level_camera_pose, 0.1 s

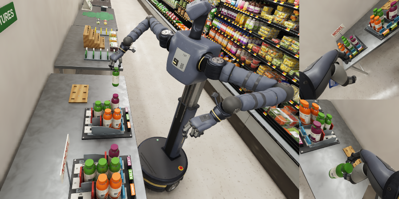R -153 686 1285, 1 100 1, -76 1 -65, 31, tips 15 23 124, 24 69 126, 6 69 126, -10 42 56, -22 42 51. L 296 601 592, 0 100 0, 99 1 15, 50, tips 15 -14 124, 23 -79 125, 7 -79 125, -10 -40 66, -21 -39 60. Base. Camera 921, 9 59 80, 99 -16 0
R462671571501600501424501435031t500500500i500500500m500500500r500500500l500500500 L574650398500600500599501515050t500500500i500500500m500500500r500500500l500500500 B500500500

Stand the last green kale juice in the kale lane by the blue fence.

R460670559500600500414500449017t503531489i498483495m500484494r500499501l501500500 L574650398499600500599501515050r500500499
